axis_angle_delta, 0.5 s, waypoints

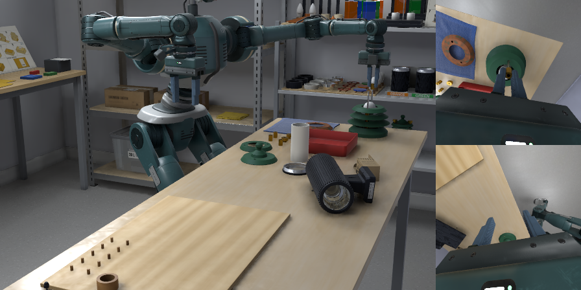R 444 -408 988, 0 0 -100, -99 -17 0, 61. L 521 462 936, 0 0 -100, 93 38 0, 13. Base. Camera 1691 -1503 1311, -69 67 -27, 70 71 -1

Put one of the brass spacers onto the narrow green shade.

right position: 0.0 0.0 0.0
left position: 0.4 0.1 -1.1; rotation: -0.38 0.93 0.01 3.3; gripper: 0.0
base: 0.0 0.0 0.0
